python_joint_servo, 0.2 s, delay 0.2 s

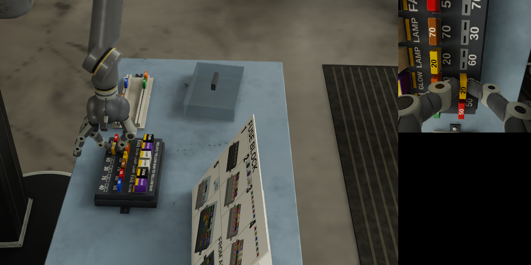R joints 14 63 -33 115 69 35 70, 381 -317 917, 0 0 -100, -100 9 0, 6, tips 0 -17 175, 30 95 176, 0 12 177, -30 95 176. Torso joints 995. Camera 574 -1607 2027, 3 77 -64, 100 -4 0
arm.servo_j([0.248, 1.092, -0.582, 2.001, 1.197, 0.603, 1.216])
arm.gripper.move(0.006)
arm.move_thumb(0.000, -0.017, 0.175)
arm.move_index(0.030, 0.095, 0.176)
arm.move_middle(0.000, 0.012, 0.177)
arm.move_ring(-0.030, 0.095, 0.176)
torso.move(0.995)

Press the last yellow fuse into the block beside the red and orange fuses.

arm.servo_j([0.178, 0.999, -0.632, 2.079, 1.130, 0.625, 1.270])
arm.gripper.move(0.018)
arm.move_thumb(0.000, -0.022, 0.175)
arm.move_index(0.030, 0.109, 0.168)
arm.move_middle(0.000, 0.020, 0.177)
arm.move_ring(-0.030, 0.109, 0.169)
